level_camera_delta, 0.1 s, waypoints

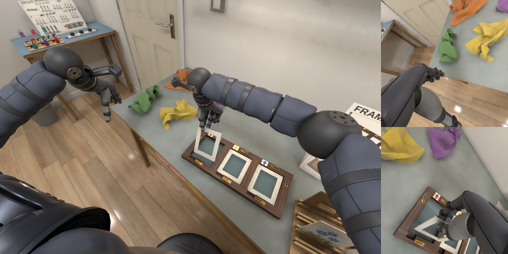R 53 466 405, -10 93 -35, 58 35 74, 0, tips 15 39 124, 24 53 125, 6 53 125, -10 43 56, -22 42 50. L -280 385 423, 1 99 -15, 6 -15 -99, 96, tips 15 12 123, 21 -106 124, 4 -106 125, -13 -107 122, -28 -104 102. Base. Camera 612, 0 75 66, 100 0 0

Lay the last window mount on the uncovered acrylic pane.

R492511500500500501500t502513495i499495498m500494497r500499500l500500500 L499500500500501500500 B500500500
